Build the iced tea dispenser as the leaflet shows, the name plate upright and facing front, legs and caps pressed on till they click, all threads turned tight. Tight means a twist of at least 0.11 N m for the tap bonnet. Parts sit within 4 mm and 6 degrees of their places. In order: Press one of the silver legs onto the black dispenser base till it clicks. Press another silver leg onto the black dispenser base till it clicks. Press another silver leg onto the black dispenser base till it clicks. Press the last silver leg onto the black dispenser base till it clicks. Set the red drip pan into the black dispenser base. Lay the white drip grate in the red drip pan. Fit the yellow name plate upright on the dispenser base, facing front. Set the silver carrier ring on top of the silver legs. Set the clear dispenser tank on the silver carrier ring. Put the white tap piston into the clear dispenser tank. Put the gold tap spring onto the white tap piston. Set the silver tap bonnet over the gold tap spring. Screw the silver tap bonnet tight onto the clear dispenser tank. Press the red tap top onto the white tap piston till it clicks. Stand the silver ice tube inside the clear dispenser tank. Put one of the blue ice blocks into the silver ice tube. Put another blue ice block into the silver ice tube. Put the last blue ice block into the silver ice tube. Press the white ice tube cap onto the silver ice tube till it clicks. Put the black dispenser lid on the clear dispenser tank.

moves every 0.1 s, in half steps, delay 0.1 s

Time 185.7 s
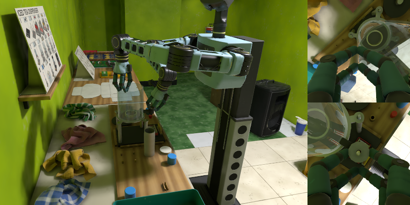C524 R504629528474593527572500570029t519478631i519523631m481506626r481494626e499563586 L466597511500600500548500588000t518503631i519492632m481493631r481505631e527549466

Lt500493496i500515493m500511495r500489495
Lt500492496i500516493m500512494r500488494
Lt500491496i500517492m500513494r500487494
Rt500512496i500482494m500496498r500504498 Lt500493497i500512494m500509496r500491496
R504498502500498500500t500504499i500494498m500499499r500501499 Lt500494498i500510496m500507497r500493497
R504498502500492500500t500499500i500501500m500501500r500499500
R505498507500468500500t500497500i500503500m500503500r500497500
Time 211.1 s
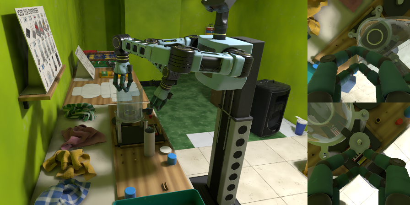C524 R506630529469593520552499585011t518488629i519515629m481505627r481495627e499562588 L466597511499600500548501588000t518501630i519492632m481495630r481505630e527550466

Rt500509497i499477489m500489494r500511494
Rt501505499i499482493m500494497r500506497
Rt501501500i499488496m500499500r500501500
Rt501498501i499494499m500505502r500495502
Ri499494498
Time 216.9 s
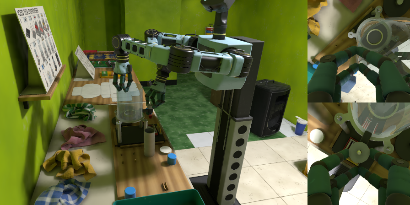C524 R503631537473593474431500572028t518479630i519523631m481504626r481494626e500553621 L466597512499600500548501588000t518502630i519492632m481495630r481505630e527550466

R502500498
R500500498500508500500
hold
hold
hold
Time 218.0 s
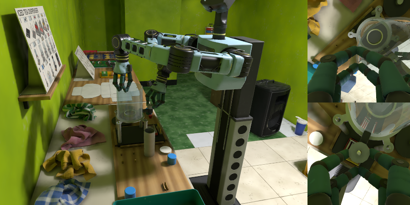C524 R503631537472593475434500575028t518479630i519523631m481504626r481494626e500554620 L466597511500600499548501588000t518502631i519492632m481495630r481505630e527550466

R504500497500504500500
R505500493500506500500
R505500491500508500500
R507500491
R507500493500508500500
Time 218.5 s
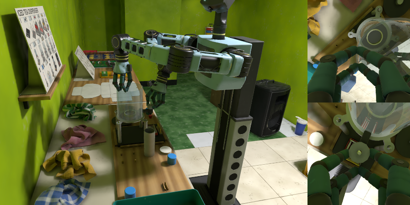C524 R503631536472593476435500576028t518479630i519523631m481504626r481494626e499554618 L466597512500600499548501588000t518502631i519491632m481495630r481504630e527550466

R507500493
R507500493500506500500
R505500493 Lt501497498i500510496m500506497r500494497
R505500495500504500500t501521492i499467484 Lt501496498i500511495m500507497r500493497
Lt500495497i500513494m500509496r500491496
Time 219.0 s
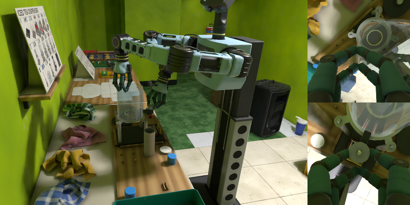C524 R504631535470593477438500578028t518479630i519523631m481504626r481494626e499554616 L466597512500600499548501588000t518503631i519491632m481494631r481505631e527550466

Lt500493497i500515493m500511495r500489495
Lt500492496i500516492m500512494r500487494
Lr500488494
Lt500494498i500511495m500507497r500493497
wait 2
R500500500498498500500t500511497i499482494m500492496r500508496 Lt500495497i500512495m500508496r500492496
R500500502498494500500t499500500i500501500m500501500r500501500 Lm500509496r500491496
R500500502500492500500t500498500i500502500m500502500r500498500 Lt500493497i500515494m500511495r500489495
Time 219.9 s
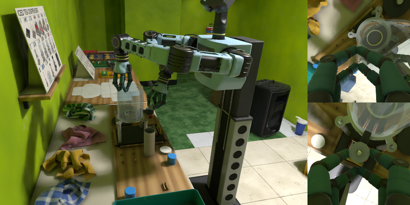C524 R504631534470593477438500579029t518479631i519524631m481505626r481493627e499554615 L466597512500600499548501588000t519503631i519492632m481493631r481505631e527550466

R500498502500492500500t500496500i500504500m500504500r500496500 Lt500493498i500512495m500508496r500492496
R500484500t501491500i500509500m500516502r500485502 Lt500494498i500511495m500508497
R500466500t501490500m500519503r500482503
R502438500t500496500i500503500m500517503r500484503e506462513
R502420502500502500500i500499500m500511502r500489502e510452513
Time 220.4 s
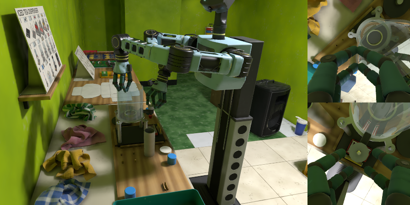C524 R504629535472593475435500576046t519469631i519532631m481518629r481481629e499553617 L466597512500600499548501588000t518503631i519492632m481493631r481505631e527550466

R503418510502508498500m500507501
R503434525504518497500t500505500i500495500m500499501r500501501
R501468544505532493500i500495500
R500502563507546489500t500505500i500495500
R499532574508556485500i500494499m500495499r500505499
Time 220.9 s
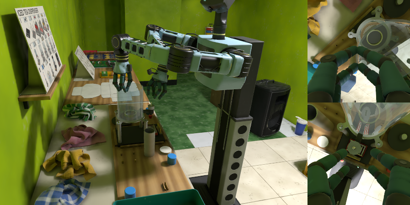C524 R504615539471594480444501583039t518473631i519528631m481526631r481474631e501545621 L466597511500600499548501588000t518503631i519492632m481493631r481505631e527550466

R500550581508562483500t500510498i500484496m500485496r500515496
R500562579508564483500t500501500i500499500m500500501r500500501
R501568577506566483500t500498501m500504501r500496501
R501570577504566482500
R501570577502566482500e518534549
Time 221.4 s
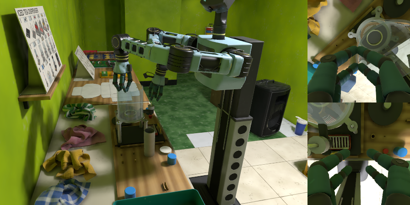C524 R503626555477597495483501599030t518476631i519523631m481522631r481477631e503551629 L466597512500600499548501588000t518503631i519492632m481493631r481505631e527550466

R501570577500566482500
R499570574500566482500
R499574572498564482500
R499576570496564481500
R500578564494562483500
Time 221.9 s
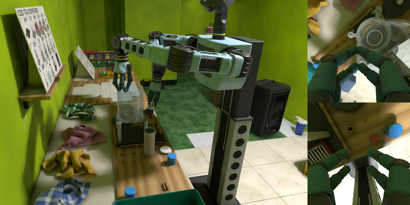C524 R503639569489599502524501597033t518475631i519524631m481525631r481475631e508558639 L466597512500600499548501588000t518503631i519492632m481493631r481505631e527550466

R501578557494560485500
R501572542495550489500
R502564531497538492500
R502556518
R503548510498510498500e497514494
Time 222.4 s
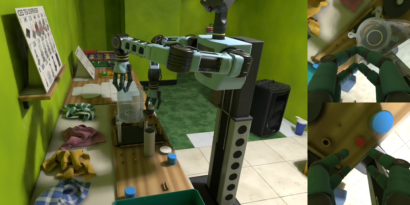C524 R503655580500600500560500580033t518475631i519525631m481525631r481475631e513565647 L466597512500600499548501588000t518503631i519492632m481493631r481505631e527550466

R501534504
hold
hold
hold
hold
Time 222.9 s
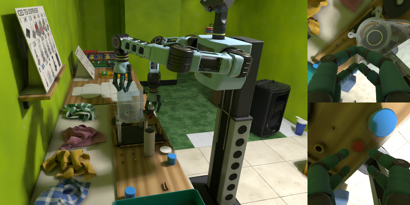C524 R503661581500600500562500579033t518475631i519525631m481525631r481475631e513567646 L466597512500600499548501588000t518503631i519492632m481493631r481505631e527550466

R502514498e492498487 L502506498e498496500
R502530496 L502512498
R502542496
R500542496500500502500
R500530498 L502510498
Rt500507499i500494500m500495500r500505500
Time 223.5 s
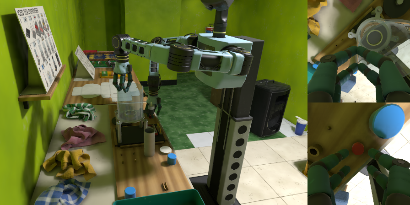C524 R504665580501600500562500579033t518475631i519525631m481525631r481475631e512568643 L466597512500600499548501588000t518502630i519492632m481493631r481505631e527549466

R500506500t500512499i500488500m500489500r500511500
R500504500t500511500m500489500r500511500
Rt500503499i500496499m500496499r500504499
Rt500505498i500491496m500494497r500507497
Rt500509496i500484493m500489495r500511495
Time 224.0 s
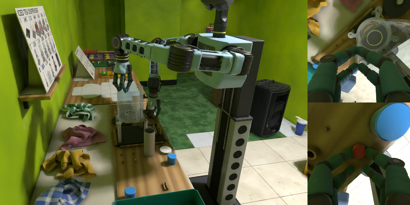C524 R503668580500600500562500579019t518483632i519518632m481515631r481485631e511570643 L466597512499600500548501588000t518502630i519492632m481493631r481505631e527549466

R502498498
R502486496t500511496i500483494m500491497r500509497
R507470493500498500500r500505498
R514446482500496500500
R522426468
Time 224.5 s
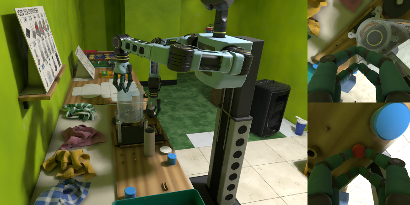C524 R504667580500600500562500579017t518484631i519517631m481506627r481494627e512569643 L466597512500600500548501588000t518502630i519492632m481493631r481505631e527549466

R532406456500494500500
R539394444502492500500e480462481
R544388439502492500500e474458469
R546386435500490498500
R545386433500492498500
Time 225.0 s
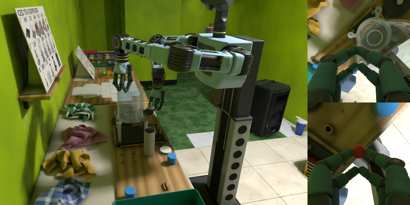C524 R509649572499600500558501581017t518484631i519517631m481506627r481494627e510563642 L466597512500600499548501588000t518502630i519492632m481493631r481505631e527549466

R541386430500492498500
R531388425500492498500
R520390418500490498500
R505396410500490498500
R490402402500492500500e473448410
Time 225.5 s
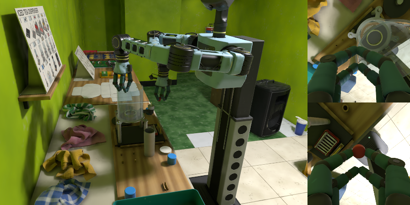C524 R516629560499600500554501584017t518484631i519517631m481506627r481494627e503555631 L466597512500600499548501588000t518502630i519492632m481493631r481505631e527549466

R470414398500492500500
R454424396500492500500
R446440399500492498500
R447456409 Lr500494497
R460484433498494500500
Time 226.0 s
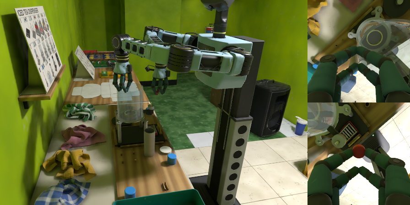C524 R510610539500600501549500587017t518484631i519517631m481506627r481494627e499547613 L466597512499600500548501588000t518502630i519492632m481494631r481504630e527549466

R473506456
R487516478
Lm500507497
hold
hold
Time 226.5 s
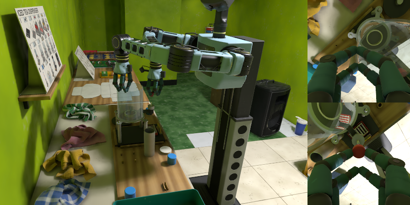C524 R505609530500600500547500588017t518484631i519517631m481506627r481494627e498547605 L466597512499600500548501588000t518502630i519491632m481494631r481504630e527549466

hold
R500512500
R500526498
R502536498
R502538500e497512492
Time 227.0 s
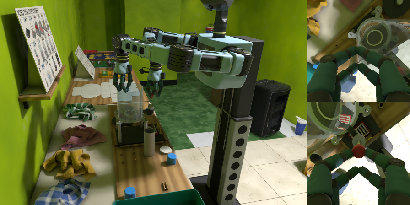C524 R504612529500600500547500589017t518484631i519517631m481506627r481494627e498548605 L466597512499600500548501588000t518502630i519492632m481493631r481505630e527549466

R502534500
R500526500
R500522500
R500516500
R500512500
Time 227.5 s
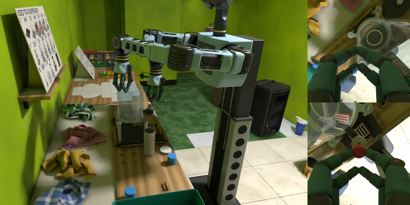C524 R505618529500600500547500588017t518484631i519517631m481506627r481494627e497550604 L466597512499600500548501588000t518502630i519492632m481493631r481505630e527548466

hold
hold
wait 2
R502504500t500520491i500470484m500483490r500517490
R502510500502500500500t500531482i500455467m500468475r500532475
R502516500t500536475i500450455m500463465r500537465
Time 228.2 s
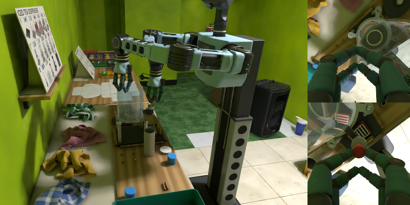C524 R505619529500600500547500588016t518484630i519517631m481506627r481494627e497551604 L466597512499600500548501588000t518502630i519492632m481493631r481505630e527548466

R500518500i500450455
R500522500t501535477
R500524500
Rt500534477
hold
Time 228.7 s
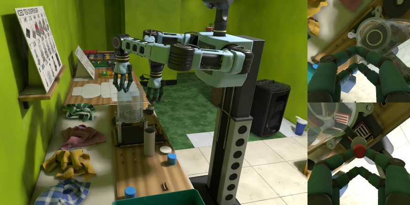C524 R505620529499600501547500589014t519486629i519517631m481505627r481495626e497551603 L466597512499600500548501588000t518502630i519492632m481493631r481505630e527548466

R498522502
hold
hold
hold
R500514502 L498502500
R500508502 L498496500
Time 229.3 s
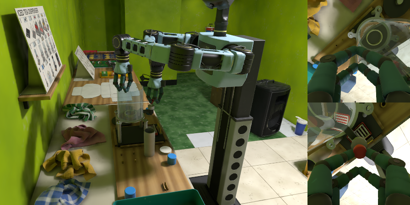C524 R505620529498600501547500588014t518487629i519517631m481505627r481495626e497551603 L466597511499600500548501588000t518501630i519492632m481493631r481505630e527548466

R500502502 L498488500
R500496502 L500482500
R502496500 L502476500t500496498
L504476500t500493497i500514494m500510495r500491496
R506498499 Lt500494497m500511495r500490496
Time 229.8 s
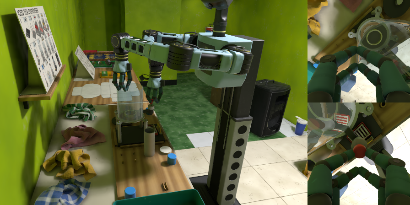C524 R504620529499600501547499588014t518487629i519517631m481505627r481495626e497551603 L465595511500600499548500588000t518503631i519491632m481493631r481505630e527547466

R508498499 Lt500493496i500516493m500512494r500489495
L504496500i500517492m500513494r500488494
R504500499 Lt500492496i500518491m500515493r500486493
Lt500494497i500515493m500511495r500489495
R502500498 Lt500499499i500507497m500503498r500497499
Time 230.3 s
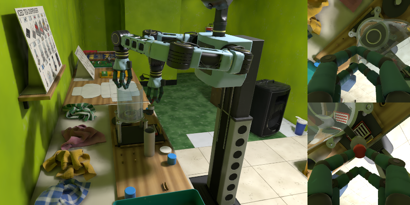C524 R505620529500600501547499588014t518487629i519517631m481505627r481495626e497551603 L466593511500600499548501588000t518503630i519492632m481494631r481505630e527546466

Lr500498499
Lt500499499i500506497
hold
Lr500497498
hold
hold
L502500498t500499499i500505497
L502502496
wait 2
Lr500497499
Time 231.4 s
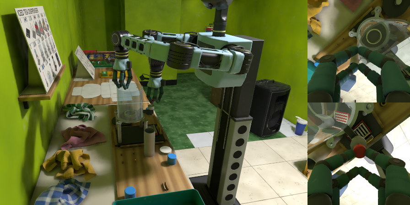C524 R505620529500600501547499588014t518487629i519517631m481505627r481495626e497551603 L466593511500600499548501588000t518505630i519492631m481493631r481506630e527546466

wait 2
R502498500t501519491i500468483m500478486r500522486 L505492491
Rt500500501i500500499m500499500r500499500 L509488479m500503498
R502496500t500498500i500502500m500502500r500498500 L514494453
R504494500t500496500i500503500m500504500r500496500 L521510430
R504482500t500493500i500505500m500511501r500490501 L527530409
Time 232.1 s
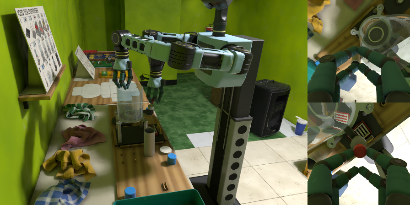C524 R505620529500600501547500589020t518484630i519521631m481507627r481492627e497551603 L467592507500600499548501588000t518505630i519492631m481492630r481506630e528546463

R504468502t500491501m500513503r500488503 L537548398t500499500i500504498m500503499r500498499
R504450521t500495501i500502500m500512503r500488503 L550568407t500507501i500496500m500496500r500505500
R505440545m500508502r500492502 L564582423t500522502i500481501m500482502r500520502
R506448581m500505502r500495502 L575594447t500530501i500472501m500473501r500528501
R506464614m500503501r500497501 L583600466t500524500i500476500m500477500r500524500
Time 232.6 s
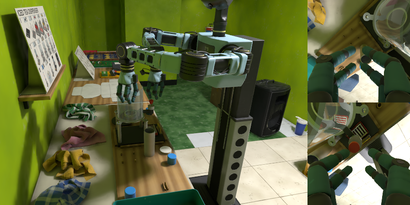C524 R505612532500600500547500588032t518476630i519524631m481521630r481479630e498548606 L475604489499600500548501588020t518519632i519482632m481483631r481516632e537551447

R508482634r500498501 L587602482t500512499i500486499
R506496644m500501500 L588602493502498498500i500495499
R496504645t500499501m500501500r500499500e559506644 L585596498m500498500
R486508643 L576586501t500499500
R471512639 L562568502
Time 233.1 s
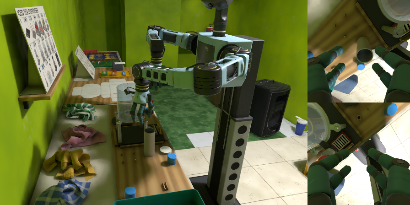C524 R506609555499600500547501589032t518476631i519524631m481523631r481477631e504547632 L490622486499600500547500588056t518536631i519464631m481465631r481535631e547559435

R457514636 L546550502500500500500
R444518630 L530530502t500499500i500501500m500501500r500499500
R432518625 L516516502
R423520619
R415520615
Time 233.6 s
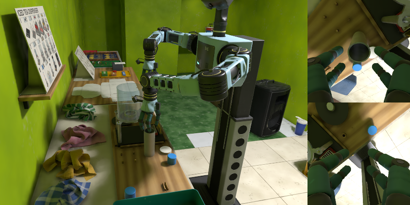C524 R495612584500600500547500589033t518475631i519524631m481524631r481476631e521551654 L498632486500600500547500588054t518535631i519465631m481465631r481535631e552563432

R417520605
R422518593
R436514575
R453510557
R472506535500500502500
